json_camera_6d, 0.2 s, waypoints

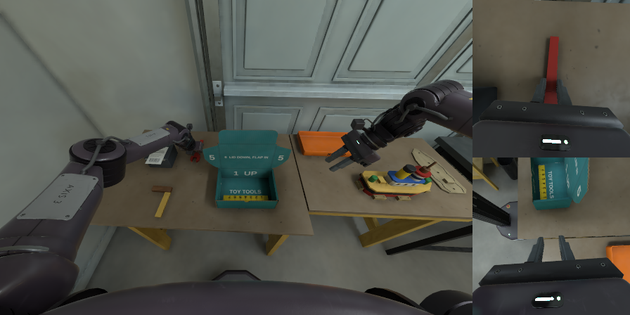R 338 23 558, -50 56 66, 0 -76 65, 30. L -220 -35 884, 6 22 97, 99 10 -8, 20. Base. Head 0 49. Camera 663, 0 -66 -76
{"right": {"position": [0.338, 0.023, 0.558], "rotation": [-0.866, -0.330, -0.376, 0.005, -0.757, 0.653], "gripper": 0.030}, "left": {"position": [-0.220, -0.035, 0.884], "rotation": [0.114, -0.970, 0.216, 0.992, 0.099, -0.079], "gripper": 0.020}, "base": [0.000, 0.000, 0.000], "head": [-0.001, 0.851]}

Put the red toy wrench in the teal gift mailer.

{"right": {"position": [0.339, 0.023, 0.558], "rotation": [-0.869, -0.327, -0.373, 0.003, -0.755, 0.655], "gripper": 0.030}, "left": {"position": [-0.220, -0.040, 0.879], "rotation": [0.114, -0.970, 0.216, 0.992, 0.099, -0.079], "gripper": 0.010}, "base": [0.000, 0.000, 0.000], "head": [0.000, 0.849]}
